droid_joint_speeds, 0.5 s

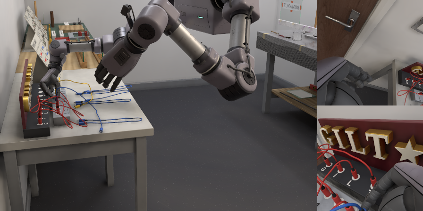R joints 28 34 56 75 -77 -14, 532 -419 79, -21 65 -73, 98 13 -17, 0, tips 13 35 124, 21 57 126, 5 44 65, -12 42 58, -28 39 52. L joints 29 38 112 84 -100 69, 497 250 368, -33 -83 -46, -84 3 55, 96, tips 15 12 123, 26 -105 124, 5 -106 125, -16 -106 122, -40 -102 103. Torso joints 586. Base. Camera 905 1316 648, -43 -84 -34, -89 46 0

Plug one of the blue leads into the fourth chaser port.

[0.01, 0.00, -0.02, 0.01, 0.00, 0.00, 1.00, 0.000, 0.002, 0.000, -0.001, -0.003, -0.001, 0.000, 0.000, 0.004, 0.000, -0.002, 0.004, 0.000, -0.001, 0.002, 0.00, 0.00, 0.00, 0.00, 0.00, 0.00, 0.00, 0.000, 0.000, 0.000, 0.000, 0.000, 0.000, 0.000, 0.000, 0.000, 0.000, 0.000, 0.000, 0.000, 0.000, 0.000, 0.000, 0.000, 0.000, 0.000]
